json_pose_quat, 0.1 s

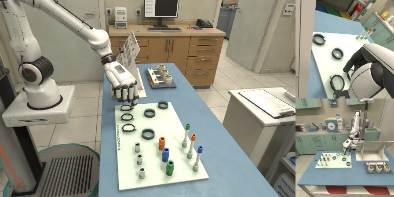R 477 -168 53, 0 -1 -100, 65 -76 0, 38, tips 21 26 177, 22 108 178, 9 62 106, -14 57 94, -30 56 85. Base. Camera 440 -939 541, 15 84 -52, 99 -16 4
{"arm": {"position": [0.477, -0.168, 0.053], "rotation": [0.002, 0.939, 0.345, -0.003], "gripper": 0.038, "thumb": [0.021, 0.026, 0.177], "index": [0.022, 0.108, 0.178], "middle": [0.009, 0.062, 0.106], "ring": [-0.014, 0.057, 0.094], "little": [-0.030, 0.056, 0.085]}, "base": [0.000, 0.000, 0.000]}

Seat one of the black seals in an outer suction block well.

{"arm": {"position": [0.478, -0.167, 0.051], "thumb": [0.022, 0.026, 0.177], "index": [0.022, 0.107, 0.178], "ring": [-0.014, 0.058, 0.094]}}
